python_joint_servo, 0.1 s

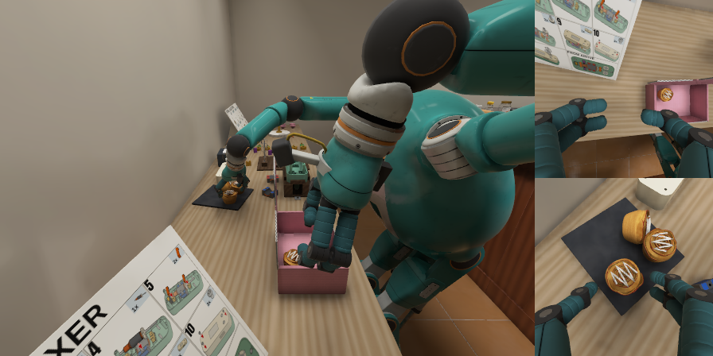R joints 116 25 -96 62 -101 89 24, 628 -79 68, 25 -44 -86, -79 -61 8, 70, tips 0 -44 145, 12 43 147, -12 43 146. L joints 76 127 -50 104 -53 75 -87, 407 480 274, 29 -17 -94, -6 -99 16, 40, tips 0 29 129, 12 -28 130, -12 -28 130. Torso joints 421. Base. Camera 446 743 479, 5 -91 -40, -100 -4 -3
right.servo_j([2.016, 0.434, -1.682, 1.082, -1.761, 1.557, 0.410])
right.gripper.move(0.070)
right.move_thumb(0.000, -0.044, 0.145)
right.move_index(0.012, 0.043, 0.147)
right.move_middle(-0.012, 0.043, 0.146)
left.servo_j([1.322, 2.219, -0.873, 1.817, -0.925, 1.303, -1.522])
left.gripper.move(0.040)
left.move_thumb(0.000, 0.029, 0.129)
left.move_index(0.012, -0.028, 0.130)
left.move_middle(-0.012, -0.028, 0.130)
torso.move(0.421)
base.move(0.000, 0.000, 0.000)

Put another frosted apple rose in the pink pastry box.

right.servo_j([1.982, 0.433, -1.696, 1.058, -1.782, 1.520, 0.398])
left.servo_j([1.322, 2.218, -0.872, 1.816, -0.926, 1.303, -1.522])
left.move_middle(-0.012, -0.027, 0.130)
